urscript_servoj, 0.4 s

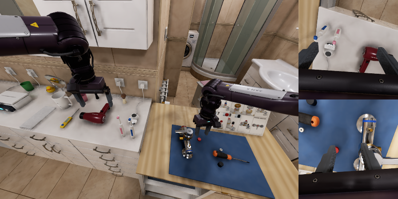R joints 102 44 -120 86 -79 16 123, 481 -300 172, -20 -2 -98, -9 100 -1, 46. L joints 144 35 -133 101 -76 39 144, 485 225 401, 0 0 -100, 0 100 0, 110. Torso joints 833. Base. Camera 140 -1 731, 75 0 -66, 0 -100 0
servoj([1.7725, 0.7750, -2.0905, 1.4948, -1.3759, 0.2796, 2.1543]) # right
rq_move(148) # right
servoj([2.5074, 0.6164, -2.3185, 1.7572, -1.3309, 0.6855, 2.5099]) # left
rq_move(0) # left
set_torso([0.833])
set_base([0.000, 0.000, 0.0000])

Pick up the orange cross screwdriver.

servoj([1.7219, 0.6527, -2.2971, 1.3926, -1.4324, 0.2093, 1.5033]) # right
servoj([2.5085, 0.6176, -2.3177, 1.7602, -1.3312, 0.6848, 2.5117]) # left
set_base([0.000, 0.000, -0.0001])
